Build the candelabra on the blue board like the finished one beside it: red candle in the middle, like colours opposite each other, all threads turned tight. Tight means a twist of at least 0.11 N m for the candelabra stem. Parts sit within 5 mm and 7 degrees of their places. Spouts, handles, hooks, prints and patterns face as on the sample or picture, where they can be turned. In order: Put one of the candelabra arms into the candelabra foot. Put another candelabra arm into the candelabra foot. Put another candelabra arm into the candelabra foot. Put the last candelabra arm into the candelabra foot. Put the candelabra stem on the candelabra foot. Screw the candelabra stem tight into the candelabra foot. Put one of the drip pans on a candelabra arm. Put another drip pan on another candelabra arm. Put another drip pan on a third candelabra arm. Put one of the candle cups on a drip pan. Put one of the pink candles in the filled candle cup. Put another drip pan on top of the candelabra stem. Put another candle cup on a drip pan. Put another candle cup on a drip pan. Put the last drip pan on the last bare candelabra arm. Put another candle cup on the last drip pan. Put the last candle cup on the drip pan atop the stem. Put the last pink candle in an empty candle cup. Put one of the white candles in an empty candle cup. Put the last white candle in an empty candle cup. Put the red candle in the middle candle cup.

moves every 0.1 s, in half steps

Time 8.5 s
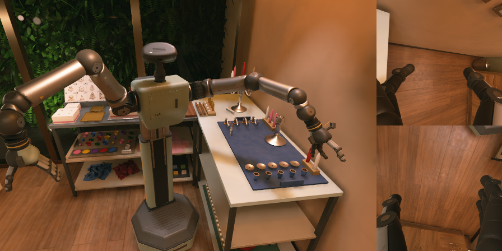C529 R360636400500600500589500545126t500425645i523574647m500574647r477574647e399549472 L662648449554574460511446416083t500551645i523398629m500451647r477398629e589591547

L548504486486480497500
L524500492469460514500
L506498500450438531500
L499498504441428538500
L497498503440426540500
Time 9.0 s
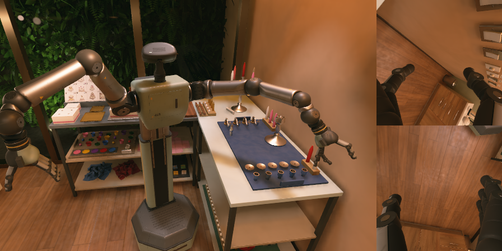C529 R360636400500600500589500545126t500425645i523574647m500574647r477574647e399549472 L667649448557571460558430459083t500551645i523398629m500451647r477398629e589597542

L497498501440424542500
L498498499439424543500
L497498501439424543500
L497496503440426540500
L499496504440426540500
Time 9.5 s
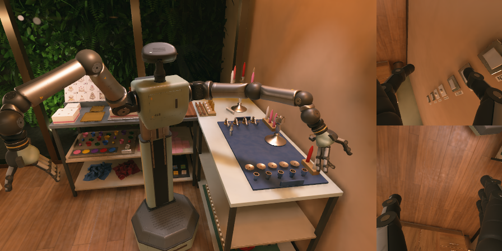C529 R360637400500600500589500545126t500425645i523574647m500574647r477574647e399549472 L667649448558572461580462547083t500551645i523398629m500451647r477398629e590602542

L499498504438426541500
L497498503437424543500
L499498502439424543500
L497498501440426542500
L497498501440426542500
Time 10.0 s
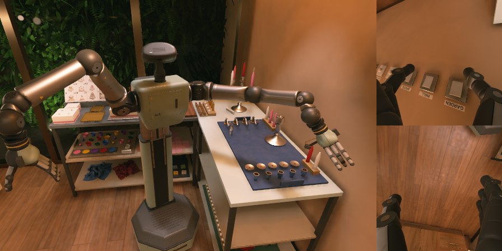C529 R360637400500600500589500545126t500425645i523574647m500574647r477574647e399549472 L667649448557572461527529592083t500551645i523398629m500451647r477398629e590608542

L499496504440426542500e496512492
L499496504440426542500
L497496503440426542500
L497498501438424541500
L497498501438424541500
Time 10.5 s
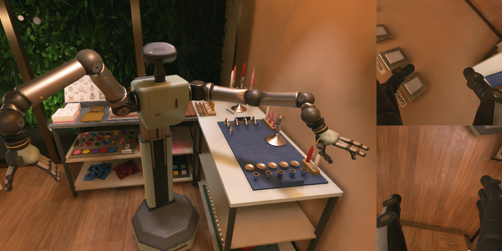C529 R360636400500600500589500545126t500425645i523574647m500574647r477574647e399549472 L667649448557572461449569552083t500551645i523398629m500451647r477398629e590613541

L497498501440426542500
L499498504440426542500
L499498504440426540500
L499498504438424541500e498518495
L497496501438426541500
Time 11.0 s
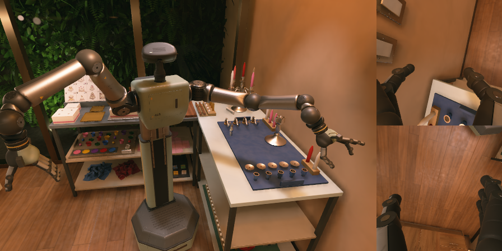C529 R360636400500600500589500545126t500425645i523574647m500574647r477574647e399549472 L667649448557572460418546465083t500551645i523398629m500451647r477398629e590619541

L499496504438426541500
L497496501437426543500e492542488
L498494499440428542500e484562481
L497496501440426542500e472576472
L499496504440426542500e464578470
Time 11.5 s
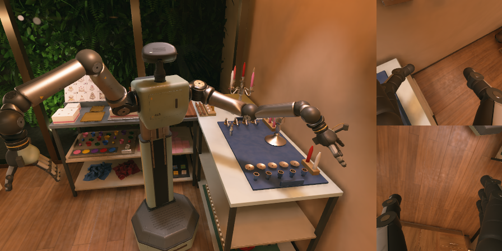C529 R360636400500600500589500545126t500425645i523574647m500574647r477574647e399549472 L667649448557572460463479410083t500551645i523397629m500450647r477397629e587633537

L499496504440426540500e461568468
L499496504439426539500e458554463
L499494502439426539500e457536461
L499492502439426539500e461512456
L499492502439424539500e461492449
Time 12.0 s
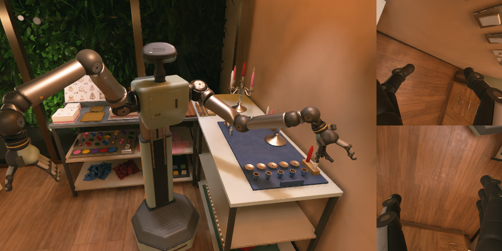C529 R360636400500600500589500545126t500425645i523574647m500574647r477574647e399549472 L667649448556572459541433438083t500551645i523397629m500450647r477397629e575646527

L501490503441424538500e465470446
L502492505440424540500e467446441
L504490506439424539500e462426437
L504490508441424538500e465414444
L502492507442422540500e472404455
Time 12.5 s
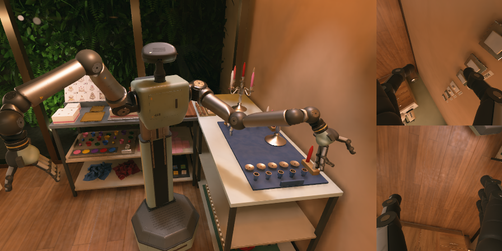C529 R360637400500600500589500545126t500425645i523574647m500574647r477574647e399549472 L667650448557571459582448524083t500551645i523397629m500450647r477397629e565634512

L502492507443426538500e476406468
L502494507451438533500e484414479
L502496507462450528500e492418493
L502496507465454525500
L498500506474468518500
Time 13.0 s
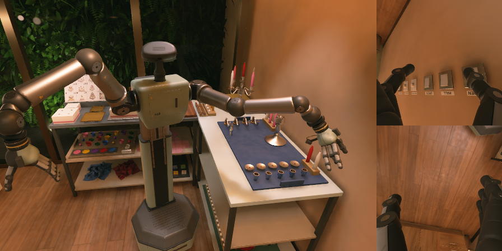C529 R360636400500600500589500545126t500425645i523574647m500574647r477574647e400548472 L667649448557571460564492577083t500551645i523397629m500450647r477397629e559611507

L494502504490486509500
hold
L500500504
hold
hold
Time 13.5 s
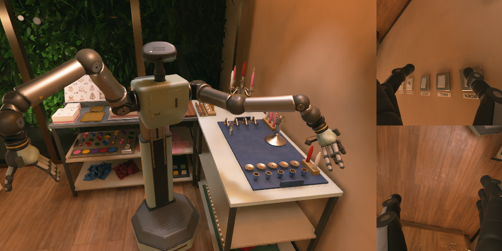C529 R360637400500600500589500545126t500425645i523574647m500574647r477574647e399548472 L667649448557572461561494579083t500551645i523397629m500450647r477397629e559608507

hold
L500498506
L499498508
L499498508
hold
hold
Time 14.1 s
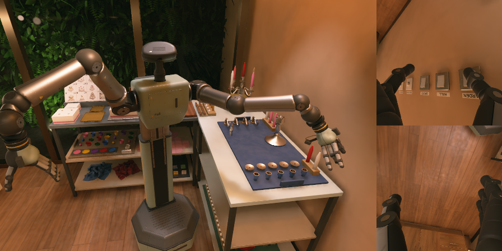C529 R360637400500600500589500545126t500425645i523574647m500574647r477574647e400548472 L667649449557572461561494579083t500551645i523397629m500450647r477397629e559608506

L499494521e496492500
L497490544500502500500e485486494
L494490573503506503500e491478497
L495494592505508508500e504478508
L497498606507512511500
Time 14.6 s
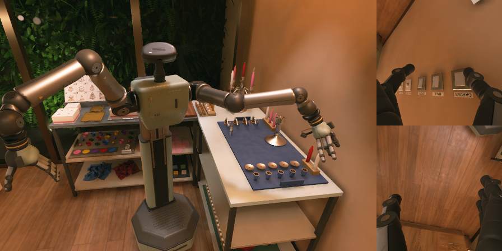C529 R360637400500600500589500545126t500425645i523574647m500574647r477574647e399549472 L666647462554574460564494576083t500551645i523397629m500450647r477397629e556604506

L498502608510514514500e538476529
L500502609510516514500e543456539
L497504610511516515500e545446546
L495504611511516515500e546444554
L494504609512516513500e545446557
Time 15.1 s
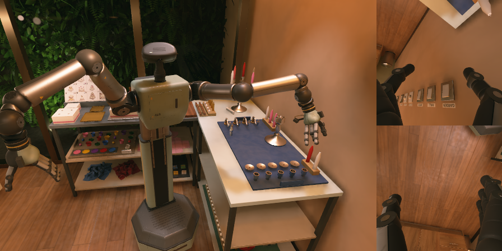C529 R360636400500600500589500545126t500425645i523574647m500574647r477574647e399549472 L666648491539583460576496565083t500551645i523397629m500450647r477397629e566593516

L496506609512516513500e544448565
L496506607512516513500e543452569
L496506609514516514500e539458572
L494508607515518512500e536462575
L495508605513518511500e533466578
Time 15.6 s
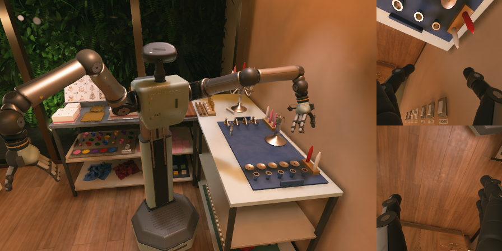C529 R360636400500600500589500545126t500425645i523574647m500574647r477574647e399549472 L665649521523591466585498552083t500551645i523397629m500450647r477397629e577580534

L493506604513516511500e531470578
L492506606515516510500e527476576
L495508605515516510500e522480579
L493510604514516509500e521486576
L493510604514516507500e517488570
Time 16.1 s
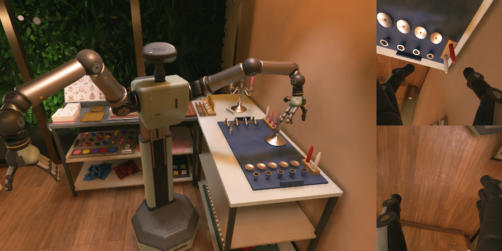C529 R360636400500600500589500545126t500425645i523574647m500574647r477574647e399549472 L664652550510596475593500538083t500551645i523397629m500450647r477397629e584572556

L493512604516516508500e512490566
L492512602516514508500e510494564
L494512602517514506500e512502554
L494512602515516506500
L493514604515516506500
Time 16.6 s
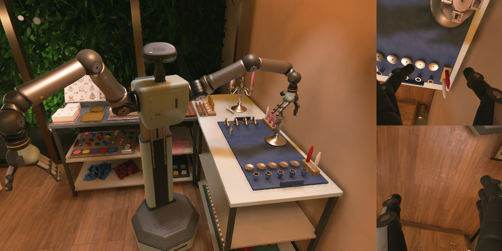C529 R360636400500600500589500545126t500425645i523574647m500574647r477574647e399549472 L663655578501599489597501523083t500551645i523397629m500450647r477397629e587572573

L493518604517516506500
L494520596514514503500e510518529
L493524587510510502500
L492522561
L495518537
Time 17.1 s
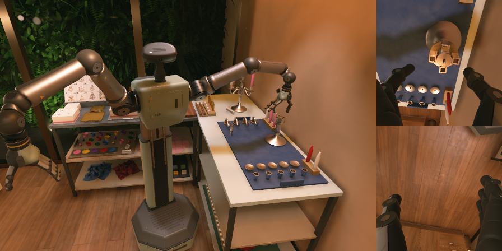C529 R360636400500600500589500545126t500425645i523574647m500574647r477574647e399549472 L662661603497600499599503513083t500551645i523397629m500450647r477397629e590578581

L496510516
hold
L498498499502500501500
hold
hold
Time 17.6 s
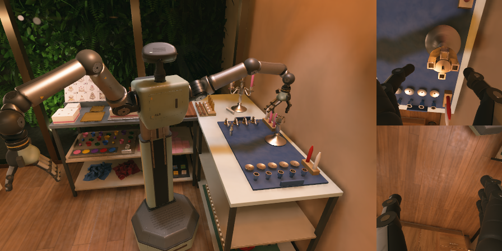C529 R360636400500600500589500545126t500425645i523574647m500574647r477574647e399549472 L662663604497600500599503513083t500551645i523397629m500450647r477397629e591579582

hold
hold
L496498499
L494498498
L494498498
hold
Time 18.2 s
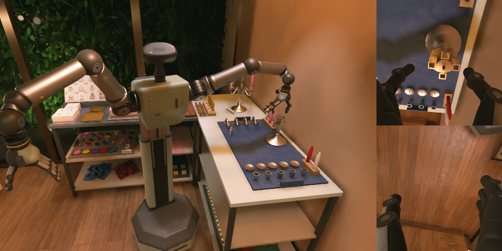C529 R360636400500600500589500545126t500425645i523574647m500574647r477574647e399549472 L662663604497600500599503513083t500551645i523397629m500450647r477397629e591579581

hold
L504502495
L511508489
L511518489498502499500
L507526494
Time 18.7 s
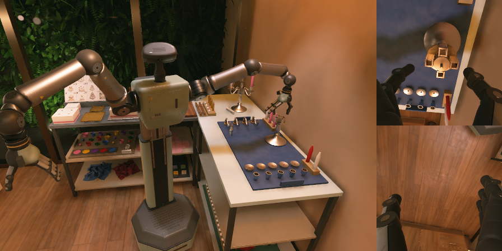C529 R360636400500600500589500545126t500425645i523574647m500574647r477574647e399549472 L664665602497600499599503513083t500551645i523397629m500450647r477397629e592581582

L503532499
L498534499t500498500m500501500
L496532500t500494500m500504500
L497524501t500491500m500508500
L497514503t500490500m500510500
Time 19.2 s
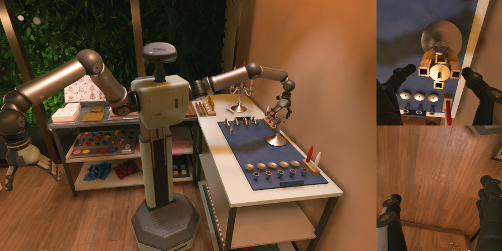C529 R360636400500600500589500545126t500425645i523574647m500574647r477574647e399549472 L664674602497600499599503512075t500546645i523397629m500454647r477397629e594585580

Lm500511500
Lt500506500m500505500
Lt500500499i500501501m500508499r500501501
Lt500486498i500504504m500525495r500504504
Lt500473495i500506505m500541487r500506505
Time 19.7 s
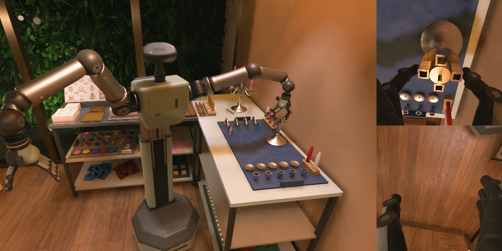C529 R360636400500600500589500545126t500425645i523574647m500574647r477574647e399549472 L664675602497600499599503512065t500544645i523398630m500462647r477398630e594586580

Lt500471494i500506505m500544484r500506505
Lt500468492i500506505m500547481r500506505
Li500506505r500506505
Lt500470493i500507505m500546483r500507505
L497492501t500471494m500545484
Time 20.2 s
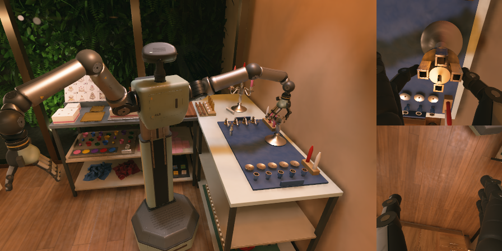C529 R360636400500600500589500545126t500425645i523574647m500574647r477574647e399549472 L664675602497600499599503512063t500542645i523408638m500462647r477408638e594586580

L498488499
L498482499t500472494i500504503m500543484r500504503
L497478501t500473494i500505503m500543485r500505503
L497478501i500503502r500503502
Li500500499r500500499
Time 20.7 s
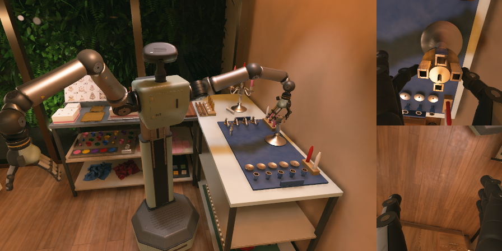C529 R361636400500600500589500545126t500425645i523574647m500574647r477574647e399549472 L664675602497600499599504512063t500542645i523415642m500462647r477415642e594585580

Li500501500m500543485r500501500
hold
L498480499t500471494i500505502m500545483r500505502
L498478499t500469493i500505502m500547481r500505502
L498476499i500505502m500548481r500505502
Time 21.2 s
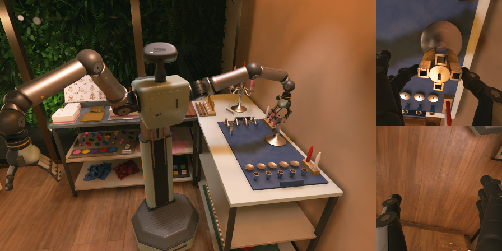C529 R361636400500600500589500545126t500425645i523574647m500574647r477574647e399549472 L664674602497600499599503513063t500542645i523419643m500462647r477419643e594585580

L496472499i500504502r500504502
L496472499
L496476499
L496470499
L496470500
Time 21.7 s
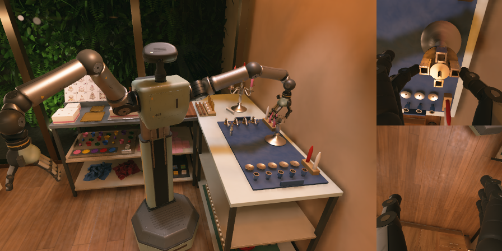C529 R361636400500600500589500545126t500425645i523574647m500574647r477574647e399549472 L665672602497600499599503512063t500542645i523422645m500462647r477422645e593583581

hold
Lt500480494m500538484
L499516502500500500500t500513504i500475484m500470511r500475484
Lt500516505m500467513
Lt500515504m500467512
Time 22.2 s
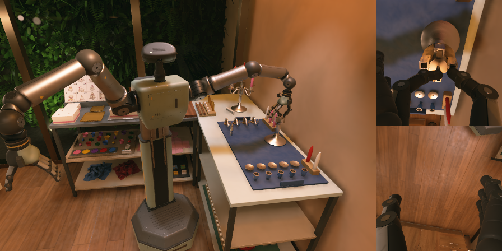C529 R360636400500600500589500545126t500425645i523574647m500574647r477574647e399549472 L665669601498600500599502512013t500526643i523405635m500495636r477405635e593583581

Lm500464512
Lm500461511
Lm500482504
Lm500501500
L497496503t500504501m500509499
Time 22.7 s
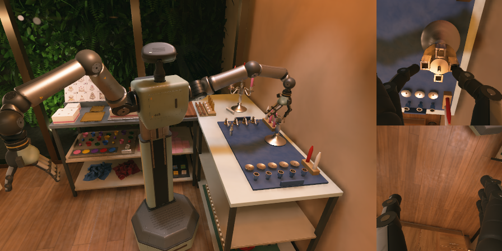C529 R360637400500600500589500545126t500425645i523574647m500574647r477574647e399549472 L664670601499600500599502512053t500531644i523398630m500460648r477398630e593583580

L497488503
Lt500502501
hold
L496496500
L496486500t500496500m500504500
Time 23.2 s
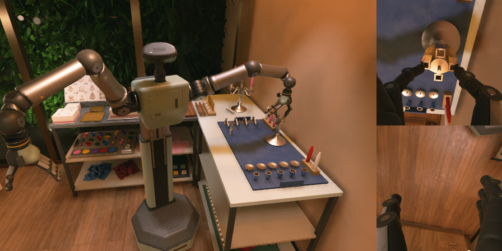C529 R360636400500600500589500545126t500425645i523574647m500574647r477574647e399549472 L664668602498600499599502512050t500534645i523398630m500467647r477398630e592582581

L497466501t500493500m500507500
L488462508t500490500
L471476521t500494500m500506500
L448494536t500494500m500506500
L430506551503500499500t500496499m500506499
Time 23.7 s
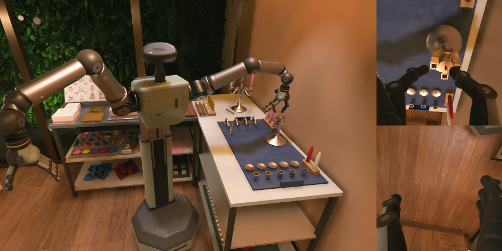C529 R360636400500600500589500545126t500425645i523574647m500574647r477574647e399549472 L658663606498600499599502512032t500526645i523398630m500476647r477398630e590577578

L418512559504500500500t500490497i500504503m500515495r500504503
L413516561504498501500t500498499i500500499m500503499r500500499
L412520563504498501500t500501500i500499499m500497501r500499499
L415522562504500501500t500503501
L415524562506500502500t500502501
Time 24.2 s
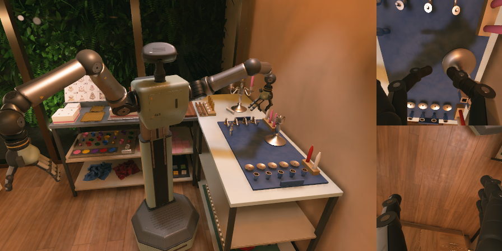C529 R360636400500600500589500545126t500425645i523574647m500574647r477574647e399549472 L636668623498600503599502513025t500522644i523398629m500480646r477398629e589577568

L414526564
L415526562504500501500
L413528561504500501500
L415530562506498502500
L417532561
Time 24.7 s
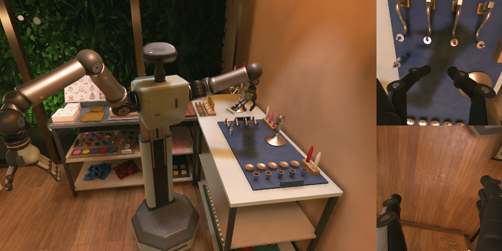C529 R360636400500600500589500545126t500425645i523574647m500574647r477574647e399549472 L613676640497600507599502513027t500523645i523398629m500479646r477398629e592583569

L417536561504500501500
L417538561504500500500
L417540561506498500500
L418542559
L424548555504500501500
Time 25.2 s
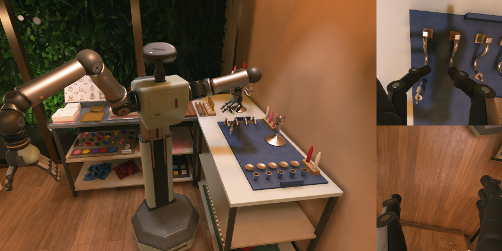C529 R360636400500600500589500545126t500425645i523574647m500574647r477574647e399549472 L591687657496599511599502514027t500523645i523398629m500479646r477398629e596592580

L429556553504500501500
L447552540504500501500
L466544522
L483530511
hold
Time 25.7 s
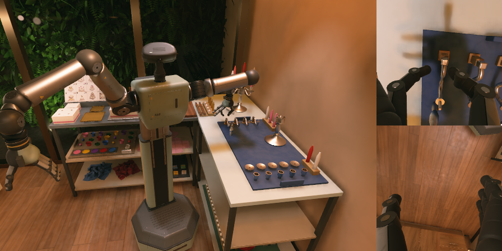C529 R360636400500600500589500545126t500425645i523574647m500574647r477574647e399549472 L579700666496599513599503514027t500523645i523398629m500479646r477398629e597599592

hold
hold
hold
L506516507500502500500
L513532511500504500500t500499500m500501500
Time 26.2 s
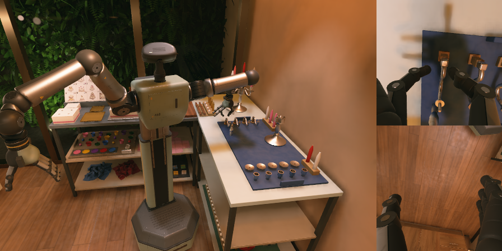C529 R360636400500600500589500545126t500425645i523574647m500574647r477574647e399549472 L579701666496599513599503513027t500523645i523398629m500479646r477398629e597599592

L510542508t500495500m500504500
L503542503
L499524502t500495500m500504500
L497506501502500501500t500495500m500504500
Lt500496500m500504500
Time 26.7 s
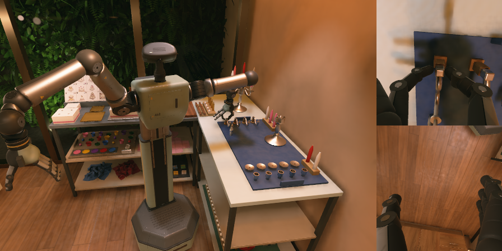C529 R360636400500600500589500545126t500425645i523574647m500574647r477574647e399549472 L581710667496599514599503512017t500518645i523398629m500483646r477398629e597601595

Lt500495500m500504500
Lt500501500m500505500
Lm500505500
Lt500494498m500507497
Lt500482493i500505504m500522489r500505504
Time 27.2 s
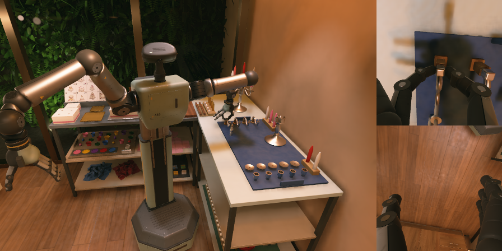C529 R360636400500600500589500545126t500425645i523574647m500574647r477574647e399549472 L581709667495599514599503512011t500517645i523398629m500488646r477398629e597601595

Lt500472486i500506505m500534478r500506505
Lt500471484i500506505m500537475r500506505
L497490501t500471484i500506505m500538474r500506505
L497476501i500506505r500506505
L497464501t500472485i500507505r500507505
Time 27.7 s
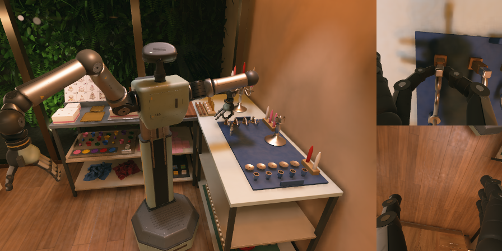C529 R360636400500600500589500545126t500425645i523574647m500574647r477574647e399549472 L581707667495599514599503512008t500514644i523407637m500488646r477407637e597601594

L497458501i500507504r500507504
L505452498498498499500t500473485i500506504r500506504
L517444489498494499500i500507504r500507504
L534438477498484499500
L549436465498472499500
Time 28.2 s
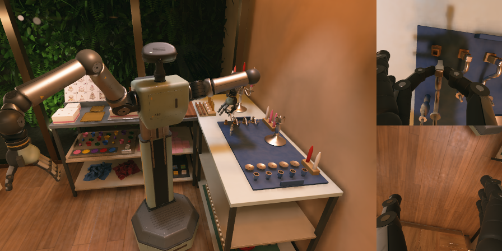C529 R360636400500600500589500545126t500425645i523574647m500574647r477574647e399549472 L586692663494599513598503521008t500514644i523417643m500488646r477417643e597596587

L558440458496466499500i500503501r500503501
L560446458496464499500
L563450457496464499500i500503501r500503501
L565454456494464498500i500503501r500503501
L564458455494464498500
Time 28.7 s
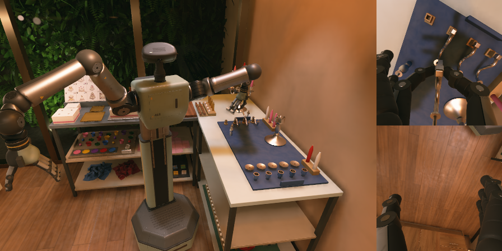C529 R360636400500600500589500545126t500425645i523574647m500574647r477574647e399549472 L604678651492599507585503553008t500514644i523421644m500488646r477421644e594586578

L566458454496462499500
L566460454497462497500
L569462453497462497500
L567464452497464497500
L567464452497464497500
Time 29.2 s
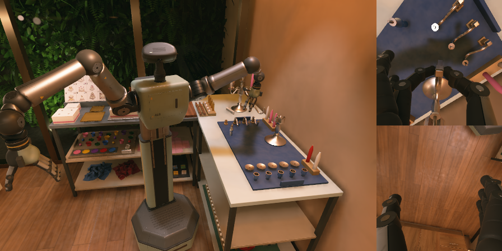C529 R360636400500600500589500545126t500425645i523574647m500574647r477574647e399549472 L623668637493600502561503579008t500514644i523422645m500488646r477422645e589576576

L569466453497462497500
L569468453499462497500
L569470451499462497500
L570470449498462495500
L569474451498464495500
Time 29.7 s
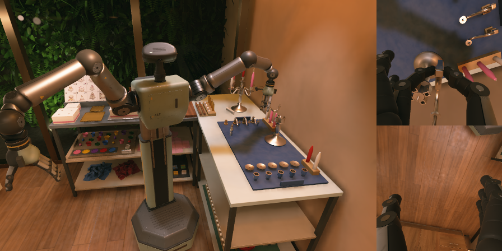C529 R360636400500600500589500545126t500425645i523574647m500574647r477574647e399549472 L643660622495600498530503595008t500514644i523422645m500488646r477422645e585569580

L570474449500464496500
L570478449500464496500
L571482447500462496500
L570490449500466496500
L572498450500470496500
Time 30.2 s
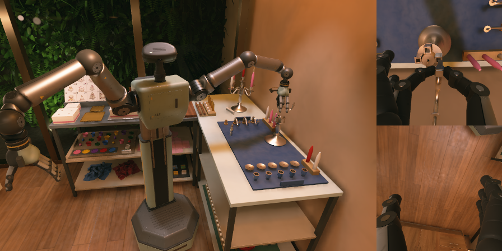C529 R360636400500600500589500545126t500425645i523574647m500574647r477574647e399549472 L663655608499600497496503600008t500514644i523422645m500488646r477422645e586570588

L558508460501478496500
L535520475501488498500
L515520489
hold
hold
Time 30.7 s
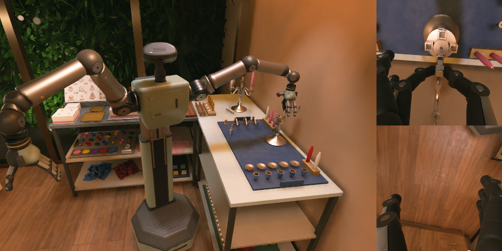C529 R361636400500600500589500545126t500425645i523574647m500574647r477574647e399549472 L671659603500600497488503599008t500514644i523422645m500488646r477422645e589577590

L496496500
hold
hold
L499498502498500499500
L499500502496498500500
